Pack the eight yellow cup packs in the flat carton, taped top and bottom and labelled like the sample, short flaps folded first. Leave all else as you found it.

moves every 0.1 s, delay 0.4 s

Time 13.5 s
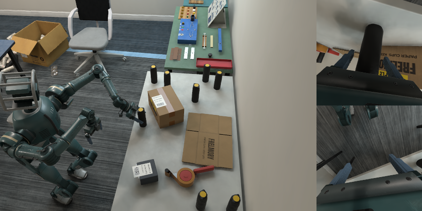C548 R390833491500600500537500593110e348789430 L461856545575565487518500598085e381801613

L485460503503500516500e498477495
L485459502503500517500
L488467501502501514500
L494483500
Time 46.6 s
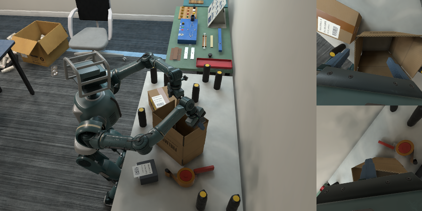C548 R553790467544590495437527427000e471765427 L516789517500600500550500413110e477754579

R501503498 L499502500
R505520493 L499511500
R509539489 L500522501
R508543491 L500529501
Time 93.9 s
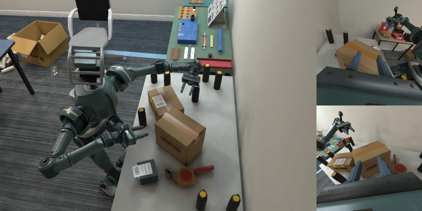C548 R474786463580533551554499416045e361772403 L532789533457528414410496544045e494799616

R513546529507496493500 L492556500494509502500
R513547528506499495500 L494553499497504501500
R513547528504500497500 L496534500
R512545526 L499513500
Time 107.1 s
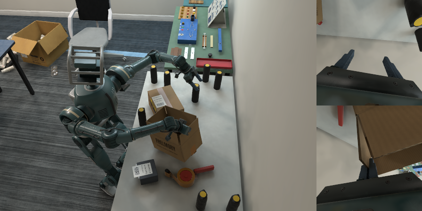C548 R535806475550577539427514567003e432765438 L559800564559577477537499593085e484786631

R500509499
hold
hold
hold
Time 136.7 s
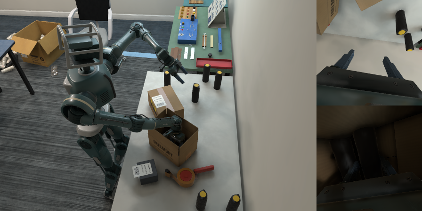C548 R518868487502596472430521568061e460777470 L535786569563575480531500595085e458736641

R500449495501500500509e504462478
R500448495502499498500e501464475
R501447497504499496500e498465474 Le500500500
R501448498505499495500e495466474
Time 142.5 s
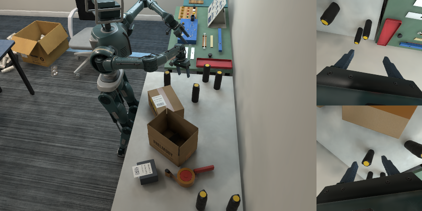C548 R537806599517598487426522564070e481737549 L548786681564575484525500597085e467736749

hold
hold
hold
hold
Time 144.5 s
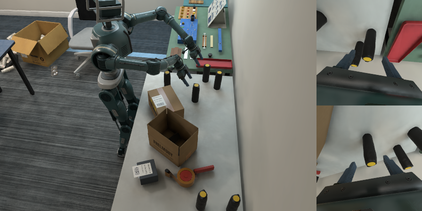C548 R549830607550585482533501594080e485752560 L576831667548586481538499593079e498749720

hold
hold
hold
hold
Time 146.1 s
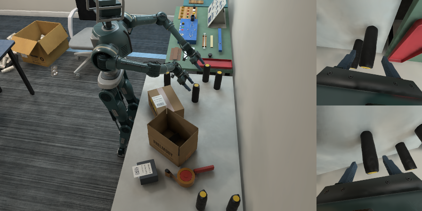C548 R553841606562575477533501594076e484761564 L580842665560576476537499593076e498759718

R512512495500500498500 L512511495
L505504498500500499497
hold
R500500500500500500497 L500500500500500500497
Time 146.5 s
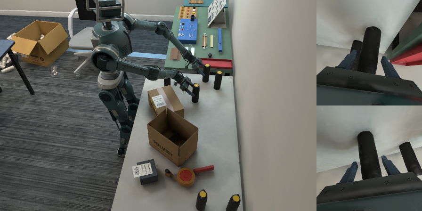C548 R561854603572565474532502595071e482773570 L588856662570566472537499593073e497775710

R500500500
R500500501500500500497 L500500500500500500497
hold
R500500500500500500497 L500500500500500500497
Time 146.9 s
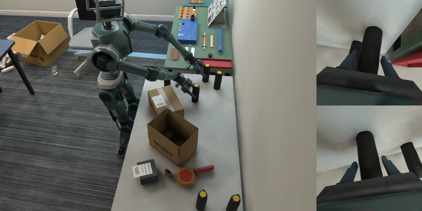C548 R563856602573564475532501595070e481777573 L591858661571565472538499593068e497778704

L500500500
R500500500500500500497 L500499499500500500497
R500500500
R500500500500500500497 L500500500500500500497
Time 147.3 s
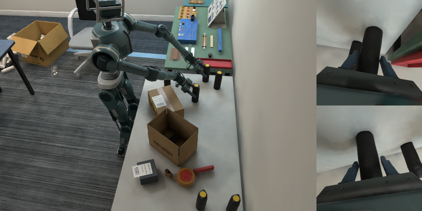C548 R563856602573564475532501595062e481777573 L591858661571565472538500593062e497778704

hold
R500500500500500500497 L500500500500500500497
L500500500
R500500500500500500497 L500500500500500500497
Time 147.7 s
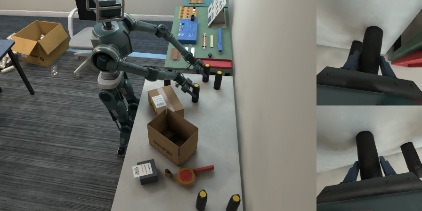C548 R563856602573564475532501595056e481777573 L591858661571565472538500593056e497778704

hold
hold
R500500500500500500497 L500500500500500500497
hold
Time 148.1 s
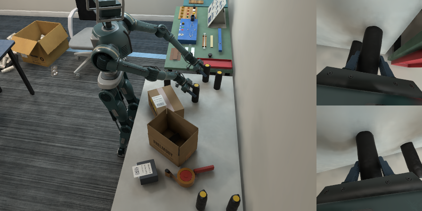C548 R563856602573564475532501595053e481777573 L591858661571565472538500593053e497778704

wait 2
R500484500 L500485500
R500467500 L500470500
R500451499e509465480 L501456501
R499447499e508462481 L498453500
R497445493500499501500e505460475 L497449502
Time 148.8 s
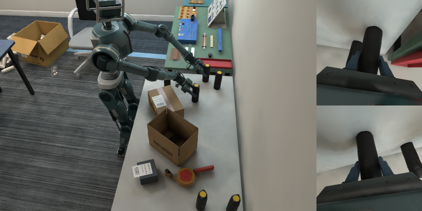C548 R563856602573564475532501595051e481777573 L591858661571565472538500593051e497778704

R491447485e500462467 L492450505500499501500
R483452470500497502500e492460453 L483450511501498502500
R476459459501496503500 L473452516501498503500
R473465452501495503500 L465456521501497503500
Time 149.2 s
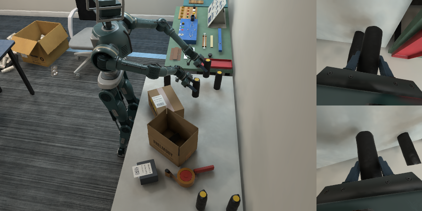C548 R563839602573564475532501595051e484765565 L591842661571565472537499593051e499767712

R471469451501495503500e469470443 L462460523501497504500
R471469450500494503500e463469447 L461461524501496504500
R471469450500494503500e456473449 L460461524501496504500e471477534
R470469450501495503500e450478452 L460461524501497504500e468479532
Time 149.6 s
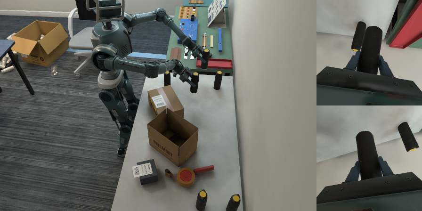C548 R557819591572566478528501596051e481749547 L584822665570567474535500594051e496751725

R470469449501495503500e445482456 L461460524501497504500
R471469449500495504500e442487461 L461461524502496504500
R471469450500495504500 L463464522502496504500
R471469450501495503500e436506469 L476477515
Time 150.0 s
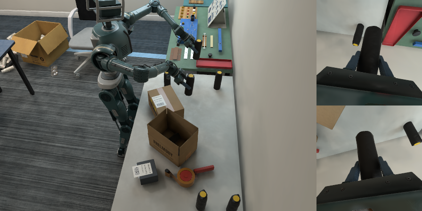C548 R545806571571569484520502598051e466737524 L567805675567571479530500595051e484741740

R473472453501495503500
R483482470 L501499501
R495493489500498501500
hold
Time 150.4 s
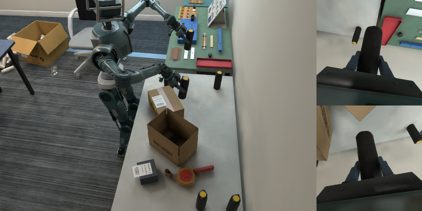C548 R533793550568573490513502599051e442731507 L551789684565575483526499597051e470736752

hold
hold
B500498500
B500495500
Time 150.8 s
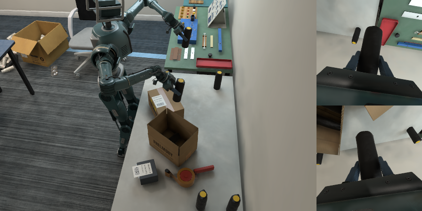C548 R525785538566575495508500600051e426735501 L549786685564575484525499597051e468736753

B500492499
B501489499
B501486499
B501483499
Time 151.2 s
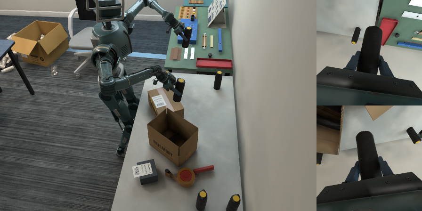C548 R525785538566575495508501600051e426735500 L549786685564575484525499597051e468736753

B501480498
R499500499 L499500499 B501477498
B501474498
B501471498
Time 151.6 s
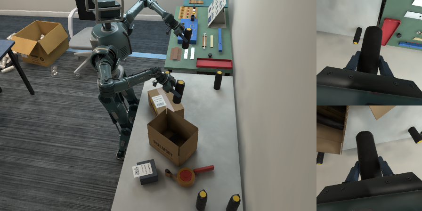C548 R525785533566575494508501600051e425735496 L549786681564575484525499597051e468736749

B501469498
B501467497
B501465497
B502463497
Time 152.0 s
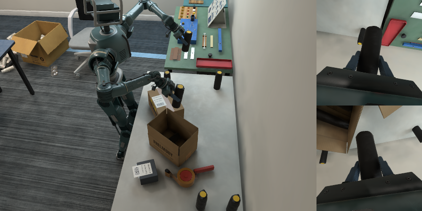C548 R523786523566575494508501600051e423735487 L548787671564575483526499597051e467736739

B502462497
B502461497
B502460497
B502459497
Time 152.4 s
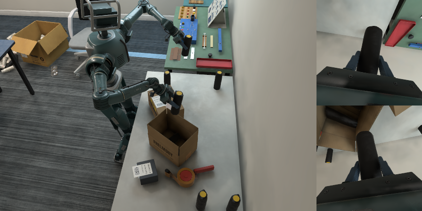C548 R520786509566575493509501600051e420735473 L546787656564575483527499596051e466736725

B501459497
B501459497
B502459497
B502459497
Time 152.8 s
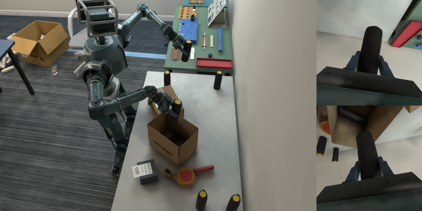C548 R517786492566575493510501599051e417735457 L544787639564575482527499596051e465736708

B502460497
B501461497
B501462497
B502463497
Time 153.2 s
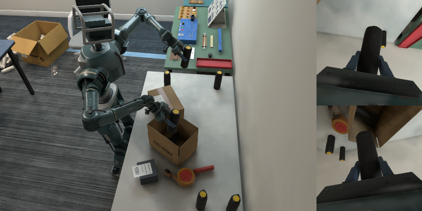C548 R514785474566575492511501599051e413735440 L542787621563575482528499596051e463736691

B502465497
B502467497
B501470497
B501472498
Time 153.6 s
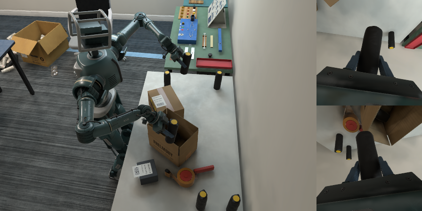C548 R510786456566575492512501599051e409735423 L540787603563575481529499596051e462736674

B501474498
B501476498
B501479498
B501482499
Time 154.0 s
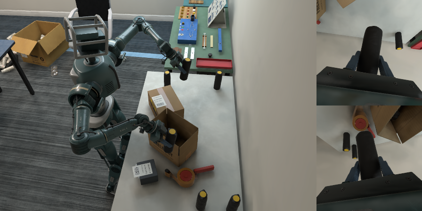C548 R507786441566575491513501599051e406735410 L538787588563575481530499595051e461736660

B501486499
B500489499
B500492499
B500495500
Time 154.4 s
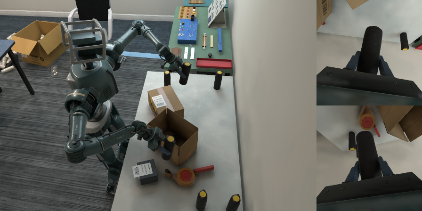C548 R505786431566575491513500599051e403735400 L537787577563575481530499595051e460736649

hold
hold
hold
hold
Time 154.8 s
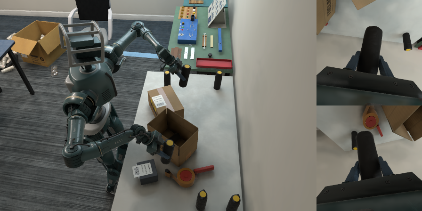C548 R504786426566575491513501599051e402735395 L536787572563575480531499595051e459736644

hold
R506505523494493507500
R512509547489486515500
R516512561486483519500e568470531
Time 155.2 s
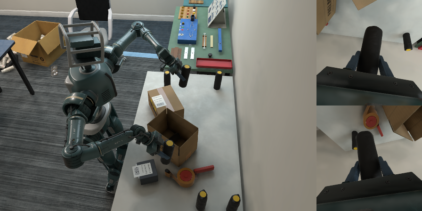C548 R504786426566575491513501599051e402735394 L536787572563575480531499595051e459736644

R516512560487482519500e567472540
R515511559489480519500e561481543
R514510559492478520500e556492545
R514511561496475522500e552501547
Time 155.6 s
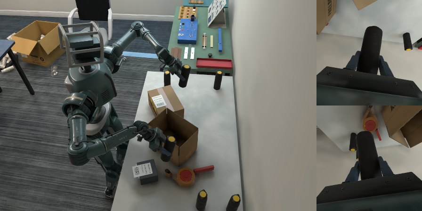C548 R506787434559580491504509600051e412730398 L536786571563575480531499595051e459736644

R514511561499472523500
R513511561501470524500
R511509557502472523500
R507505537502481515500
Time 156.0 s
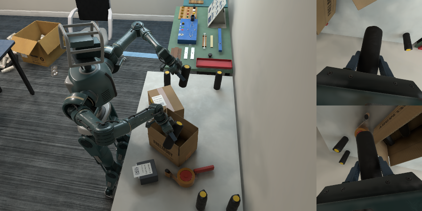C548 R512792459537592490472522593051e438722415 L536787571563575480531499595051e459736644

R503502514
R501500499501499500500
hold
hold
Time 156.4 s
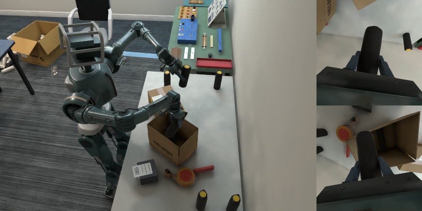C548 R517796484506600499432505574051e457729437 L536787571563575480531499595051e459736644

hold
hold
R499521499499500500500e503507502
R499543500498500501500e506518505
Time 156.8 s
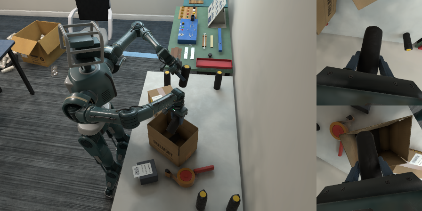C548 R518797487500600501427500569051e459731441 L536786571563575480531499595051e459736644

R499556500498500502500e508526508
R500554500498500502500e507528509
R499553499497500503500e508531513
R499553500496500504500e508531518
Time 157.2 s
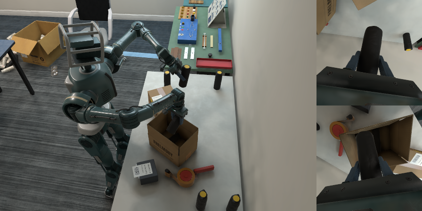C548 R518797488501600501428500569051e460732441 L536787572563575480531499595051e459736644

R499553500494500505500e508533526
R500551500493500506500e507534533
R500547500494500505500e504537531
R500543500496500503500e500534526
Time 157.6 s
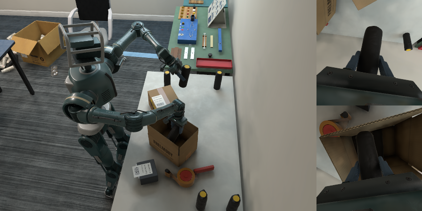C548 R518822487497600497427500569051e463743445 L536787572563575480531499595051e459736644

R500540500e498531522
R501537501e497528522
R501532500500500500500
R500525500500500500510
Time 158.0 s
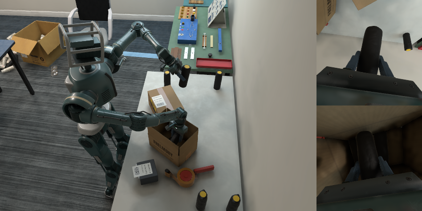C548 R517843487489599488427500569051e465758457 L536787572563575480531499595051e459736644

R500514500
hold
R500501500
R501497500
